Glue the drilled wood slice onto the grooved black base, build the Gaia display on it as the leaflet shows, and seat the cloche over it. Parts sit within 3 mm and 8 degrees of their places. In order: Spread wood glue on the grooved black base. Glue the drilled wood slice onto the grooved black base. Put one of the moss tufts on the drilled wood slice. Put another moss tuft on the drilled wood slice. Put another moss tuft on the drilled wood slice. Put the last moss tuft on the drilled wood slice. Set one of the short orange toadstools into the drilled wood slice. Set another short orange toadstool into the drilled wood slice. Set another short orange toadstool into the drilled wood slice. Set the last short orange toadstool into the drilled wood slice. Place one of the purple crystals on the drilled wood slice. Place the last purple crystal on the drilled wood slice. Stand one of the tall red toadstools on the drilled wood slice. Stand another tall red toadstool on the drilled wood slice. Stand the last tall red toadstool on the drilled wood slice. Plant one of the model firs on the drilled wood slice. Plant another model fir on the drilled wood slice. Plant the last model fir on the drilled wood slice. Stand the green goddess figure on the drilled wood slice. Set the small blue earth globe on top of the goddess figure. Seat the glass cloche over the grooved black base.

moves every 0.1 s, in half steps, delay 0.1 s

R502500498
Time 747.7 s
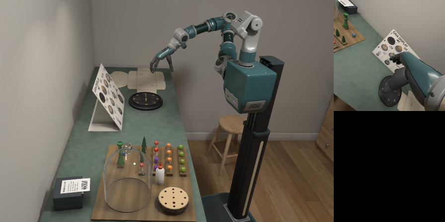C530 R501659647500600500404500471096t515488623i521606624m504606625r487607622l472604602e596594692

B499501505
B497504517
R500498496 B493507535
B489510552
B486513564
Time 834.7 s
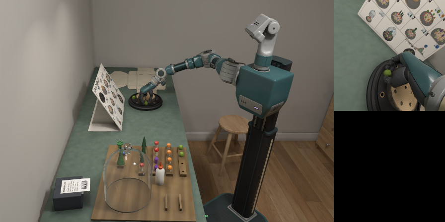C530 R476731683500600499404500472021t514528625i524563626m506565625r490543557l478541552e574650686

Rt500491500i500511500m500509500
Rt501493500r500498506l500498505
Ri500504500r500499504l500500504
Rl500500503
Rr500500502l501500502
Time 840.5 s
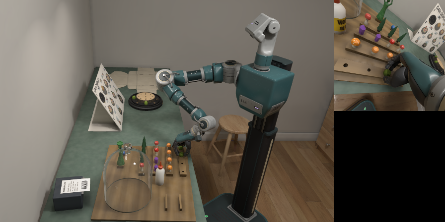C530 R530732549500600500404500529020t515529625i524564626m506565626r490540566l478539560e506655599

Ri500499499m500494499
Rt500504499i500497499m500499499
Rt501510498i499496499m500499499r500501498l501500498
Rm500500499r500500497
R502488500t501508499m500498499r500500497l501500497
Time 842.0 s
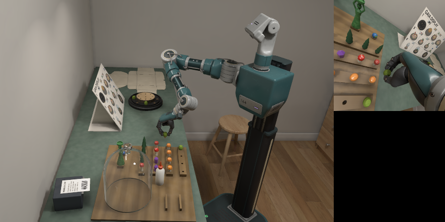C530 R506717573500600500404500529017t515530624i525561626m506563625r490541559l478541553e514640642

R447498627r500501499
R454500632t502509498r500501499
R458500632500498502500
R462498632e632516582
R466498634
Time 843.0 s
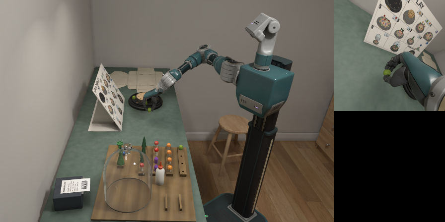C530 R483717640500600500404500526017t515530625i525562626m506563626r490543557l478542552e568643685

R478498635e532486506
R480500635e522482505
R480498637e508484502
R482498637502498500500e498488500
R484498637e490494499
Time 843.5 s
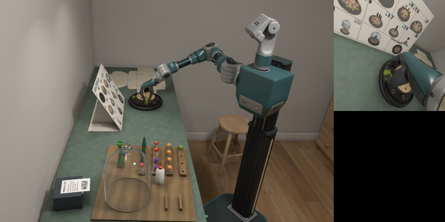C530 R477717675500600499403500526017t515530625i525562626m506563626r490543557l478542552e577639687

R488500638e484506497
R490500638e476530497
R491504630
R493514616500498502500
R497524590
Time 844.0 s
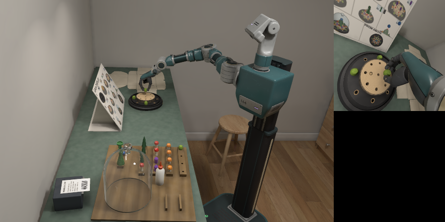C530 R474718710500600499403500525017t515530625i525562626m506563626r490543557l478542552e574643686

R499536554502498500500
R501532524
hold
R502502498
R502498496
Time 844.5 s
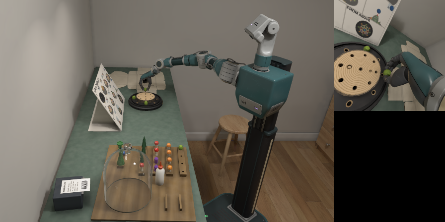C530 R473725724500600499403500524017t515530625i525562626m506563626r490543557l478542552e567652684

hold
hold
hold
R502498494
Ri498494498m500496498
hold
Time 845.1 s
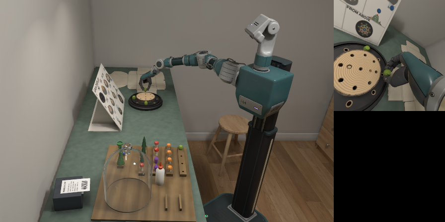C530 R473725724500600500403500524017t515530625i524562626m506563626r490543557l478542552e567652684

hold
R502500494
R502504494500500502500
R502508494
R504510496
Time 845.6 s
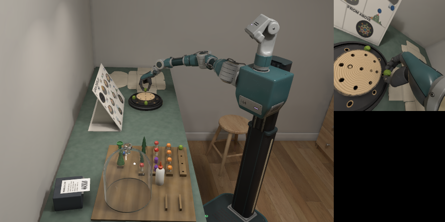C530 R473725724499600500403499524017t515530625i524561626m506563625r490543557l478542552e568652684

R504510496
R502510496
R500510496
R500510494
R502510494
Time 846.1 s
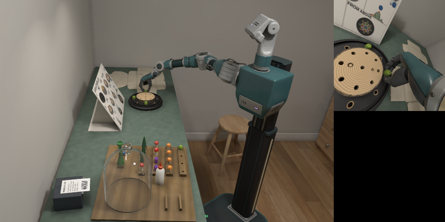C530 R473729724499600500403499524017t515530625i524561626m506563625r490543557l478542552e567654683

R502510496
R502508498
hold
hold
hold
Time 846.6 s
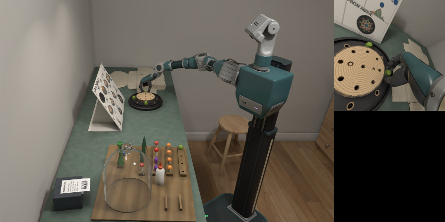C530 R473731724499600500403499524017t515530625i524561626m506563625r490543557l478542552e566655683

Rt501505499i500497499m500499499
Rt499500500i500499500m500499500
Rt500499500i500501500m500501500
Rt500498500i499502500m500502500
Rt500498500i500503500m500503500
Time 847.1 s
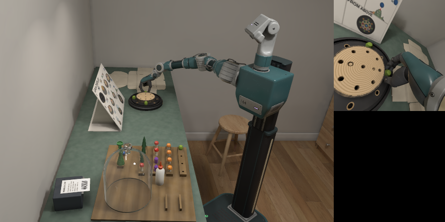C530 R473731724499600500403499524020t515528625i524563626m507564625r490543557l478542552e566655683

Rt500497500i500503500m500503500
Rt500493500i500509500m500508500r500500502l500499502
Rt500492499i500510499m500509500r500500504l501498505
Rr500499504l500499504
Rt500497500r500500504l500500503
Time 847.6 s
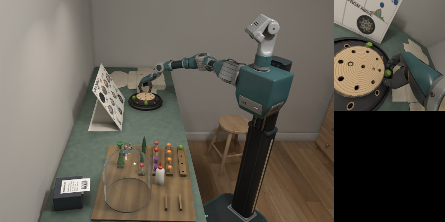C530 R473731724499600500403499524037t515521624i524573625m507573625r490542560l478540555e566655683

Ri500501500r500498504l500500502
hold
R502488494r500499503l500500502
R503470490
R504454472l501500501
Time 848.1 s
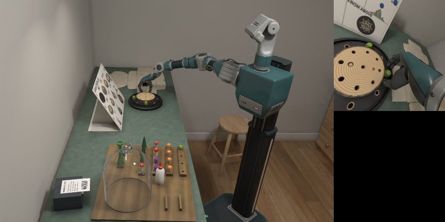C530 R473730723499600500403499524041t515519625i524575625m507575625r490540565l478540558e567655683

R505446446500502500500
R507454414500504500500
R509470384500506500500l500499501
R512488364498506500500e512438503
R512496356498506498500e506464500
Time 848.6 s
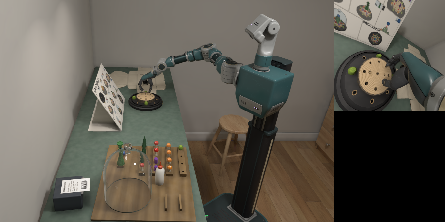C530 R474719705499600500404499527041t515519625i524575625m507575625r490541566l479539559e574640686

R514500359498506498500e504490500
R516500361498506500500e500506500
R520500361500506500500e494518500
R522498361500506500500e488522499
R524498361500506500500e472520496
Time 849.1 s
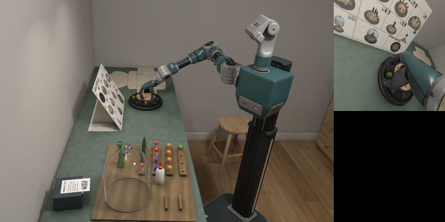C530 R479719670499600500405499531041t515519625i524575625m507575625r490541566l478539560e576637686

R526500361498506500500e458516492
R528502363500506498500
R532502364500506498500e437518482
R534500366500506498500
R536498366500506500500
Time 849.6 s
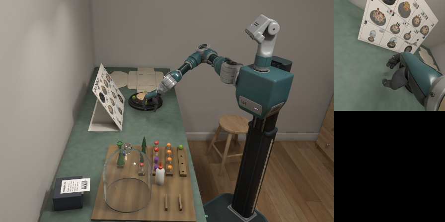C530 R486719636499600500407499537041t515519625i524575625m507575625r490541566l478539560e566641684

R540500368500506498500
R542500368500506498500
R546500368500506498500
R551500371500506500500
R561500375500506500500e382498393
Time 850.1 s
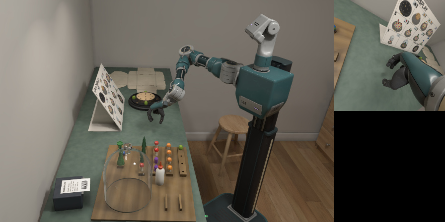C530 R496719603499600500409499542041t515519625i524575625m507575625r490541566l478539560e539642671

R571498382500506500500e391498378
R581498388500506498500e403502368
R590500397500506498500e418510355
R596504405
R593508419500504500500
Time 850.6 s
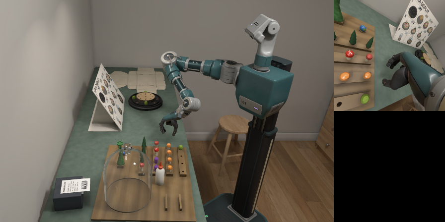C530 R515720575499600500411499546041t515519625i524575625m507575625r490541566l478539560e512643638

R578516438
R554524459
R531524478500502498500e494520458
R514514493
hold
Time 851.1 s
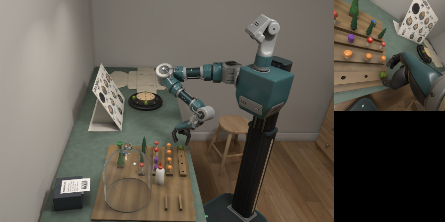C530 R530724563500600500412500548041t515519625i524575625m507575625r490541566l478539560e506651612

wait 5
R502500500
hold
hold
hold
R502514502t500506500i500496500m500495500
R504530502500500502500
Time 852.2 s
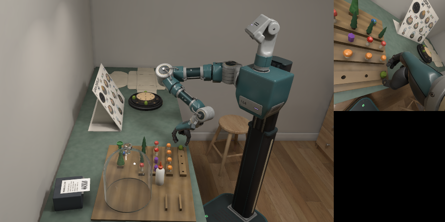C530 R530725563500600500412500548041t515519625i524575625m507575625r490541566l478539560e506651612

R504536502i500496500m500495500
R504530500t500502499i500499500m500499500
R502518498t500507498i500497499m500497499r500500498l501500498
Rt500501500i500501500m500499500r500499500l501500500
R502502500t500504500i500499500m500498500r500500499l500500499
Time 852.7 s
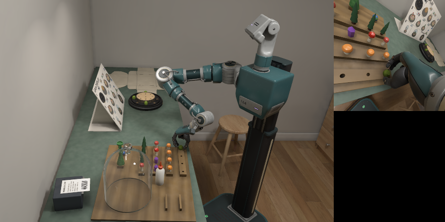C530 R530732563500600500412499548028t515526624i524570625m507569625r490541566l478539559e506656611

Rt501505499i500498500m500497499r500500497l500500498
Rt500498500i500498500m500500501r500500501l500500501
Rm500501501
Rm500502501r500500502
hold
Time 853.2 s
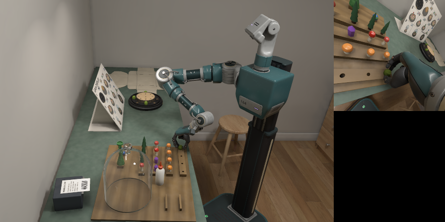C530 R530732563500600500412500548025t515527624i524568625m507568626r490540565l479539559e506656611

Rt500504500i500497500m500494499
hold
Ri500496501
Rt500499500i500496500m499500500
Ri500495500m500501500
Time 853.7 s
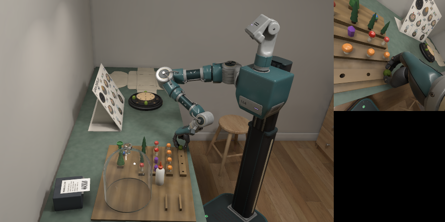C530 R530732563500600500412499548020t515529624i524565626m507564625r490540566l479539560e506656611

Ri500494500
hold
Rt500503500i500500499m500499500
Rt501505499i499500499m500498499r500500498l500500498
Rr500500497l501500497
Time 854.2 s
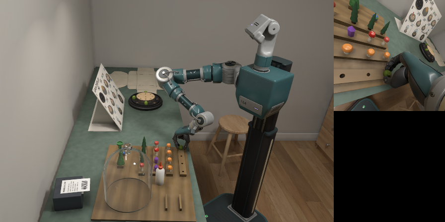C530 R530732563499600500412499548020t515527624i524561625m506564625r490540566l479539560e506656611

R502488500i499497499m500498499
R500470502m500498500r500501497l501501498
R487450513498504500500t500504500i500496499l500501498e500462532
R472440530500508500500t500505499r500501498
R449444555500514500500r500501498l500501498
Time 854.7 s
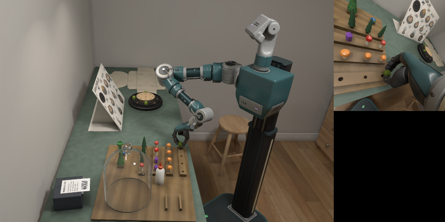C530 R528725565499600500413500550018t515528624i524561625m507563625r490541562l479540556e506652613

R431462582500520500500m500497499r500501498
R424480604500526500500t500506499i499496499
R427492616500530500500r500500499l500500499
R437498623500530500500r500500499
R451500627500530502500l500500499
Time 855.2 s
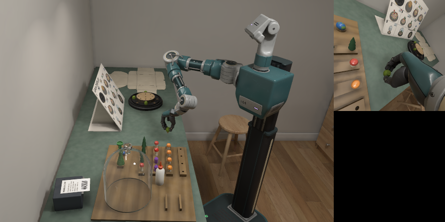C530 R510718589500600499425501566018t515529624i524561625m507563625r490542559l478541554e516644645

R462500632502530502500t501507498r500501499
R470500635502530502500
R474500637502530500500t501508498r499501499l500500499e607498584
R476500637500530502500m499497499r499500499l500501499e610502572
R480500637500530502500r500500498e605506560
